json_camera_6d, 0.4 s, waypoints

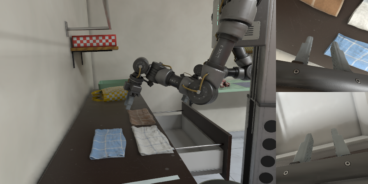R 300 50 1249, -44 89 14, -7 -20 98, 38. L -52 65 953, -32 90 28, 22 36 -91, 38. Base. Camera 1162, -4 -98 -20
{"right": {"position": [0.300, 0.050, 1.249], "rotation": [-0.896, -0.417, -0.152, -0.075, -0.195, 0.978], "gripper": 0.038}, "left": {"position": [-0.052, 0.065, 0.953], "rotation": [0.922, 0.228, 0.313, 0.219, 0.360, -0.907], "gripper": 0.038}, "base": [0.000, 0.000, 0.000]}

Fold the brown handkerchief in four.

{"right": {"position": [0.192, 0.056, 1.180], "rotation": [-0.853, -0.491, -0.176, -0.099, -0.179, 0.979], "gripper": 0.038}, "left": {"position": [-0.054, 0.088, 1.061], "rotation": [0.972, 0.146, 0.186, 0.154, 0.205, -0.967], "gripper": 0.038}, "base": [0.000, 0.000, 0.000]}
